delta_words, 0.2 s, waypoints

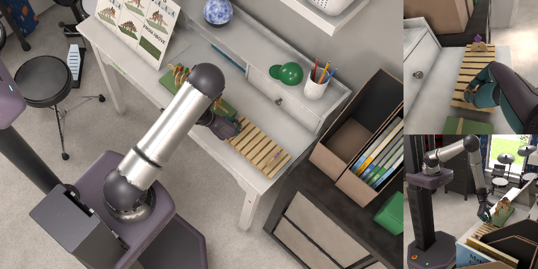R 114 1432 744, 47 71 52, 62 16 -77, 0, tips 15 40 124, 16 55 126, 6 43 73, -10 40 65, -21 39 59. Base. Camera 1509, -1 90 44, 100 1 0

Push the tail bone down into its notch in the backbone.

R right 3 up 31 near 4 tipnear 1t501513496i502489495m500500497r500500497l501500497 B501500500
